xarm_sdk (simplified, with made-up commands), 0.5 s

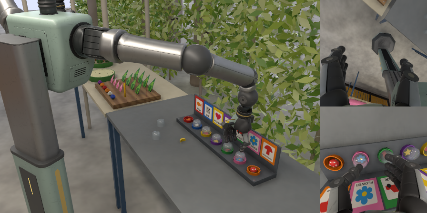R 407 -646 90, 7 13 -99, 50 85 15, 53, tips 0 -36 145, 23 34 147, 0 35 146, -23 34 146. L 299 261 460, -1 -1 -100, 1 -100 1, 126, tips 0 76 145, 23 -74 147, 0 -74 147, -23 -74 147. Base. Camera -659 -998 780, 74 52 -43, 57 -82 -2
right.set_servo_cartesian([407.1, -645.7, 89.5, 171.3, -0.5, 149.9])
right.set_gripper_position(356)
right.move_thumb(0.0, -35.8, 145.0)
right.move_index(23.0, 34.2, 146.5)
right.move_middle(0.0, 34.8, 146.5)
right.move_ring(-23.0, 34.1, 146.5)
left.set_servo_cartesian([299.5, 261.3, 459.9, 179.5, 0.4, 0.5])
left.set_gripper_position(850)
left.move_thumb(0.0, 75.7, 144.9)
left.move_index(23.0, -74.0, 146.6)
left.move_middle(0.0, -74.0, 146.6)
left.move_ring(-23.0, -74.0, 146.6)
base.move(0.0, 0.0, 0.0)

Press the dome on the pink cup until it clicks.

right.set_servo_cartesian([408.1, -643.8, 79.2, 171.1, -0.5, 150.0])
right.set_gripper_position(360)
right.move_thumb(0.0, -36.3, 145.0)
right.move_index(23.0, 34.7, 146.5)
right.move_middle(0.0, 34.4, 146.4)
right.move_ring(-23.0, 33.8, 146.7)
left.set_servo_cartesian([299.4, 261.0, 460.0, 179.5, 0.4, 0.5])
base.move(-0.2, 0.2, 0.0)
